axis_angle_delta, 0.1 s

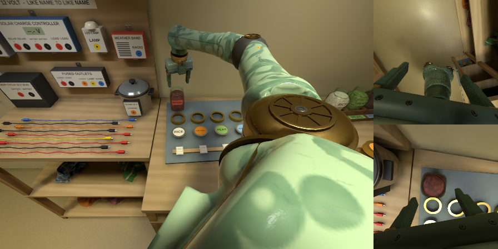R 475 -646 177, 15 -12 -98, -60 -80 1, 79. L 570 149 186, -3 0 -100, 0 -100 0, 110. Base. Head -59 45. Camera 88 -71 580, 36 -61 -70, -86 -51 0

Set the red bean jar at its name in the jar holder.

right position: 0.2 0.1 -0.7
left position: 0.0 0.0 0.0
base: 0.0 0.0 0.0
